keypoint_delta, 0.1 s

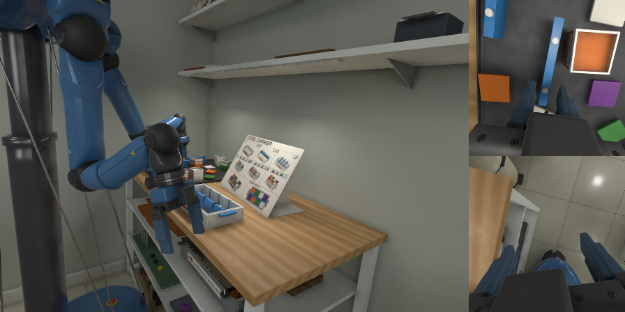R -94 306 537, 26 95 -16, -51 0 -86, 94. L -295 349 1587, 11 99 8, 56 0 -83, 32. Base. Camera 1232, 1 20 98, 100 -6 0

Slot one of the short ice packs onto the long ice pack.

R500500500 L500526500 B500500500
